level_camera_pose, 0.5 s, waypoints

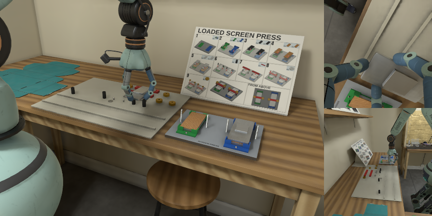R -79 320 776, -3 100 -3, 43 4 90, 47, tips 0 -24 145, 32 16 147, -32 15 147. Base. Camera 424, 1 42 91, 100 -3 0
R480580444497600497543504590047t500500500i500500500m500500500 B500500500

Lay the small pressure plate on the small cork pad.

R522582431499600497543503590032t500511496i474492491m526492491
